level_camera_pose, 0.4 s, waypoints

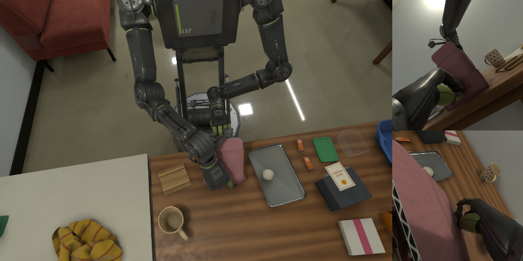R 21 797 215, -15 97 19, 60 24 -76, 0, tips 33 79 94, 29 109 121, 5 40 64, -10 37 59, -22 37 55. L 39 842 368, 8 55 -83, -5 83 55, 0, tips 15 -44 125, 24 -54 125, 6 -51 126, -10 -41 61, -22 -40 55. Base. Camera 876, -6 89 45, 100 6 0
R505699304485597519560524424000t500500500i500500500m500500500r500500500l500500500 L510711342508555417495583555000t500500500i500500500m500500500r500500500l500500500 B500500500

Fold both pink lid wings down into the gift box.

Rt501500500l500500501 L510711338508556417494583556000t500497498i499501499m500503499r501501500l501501501
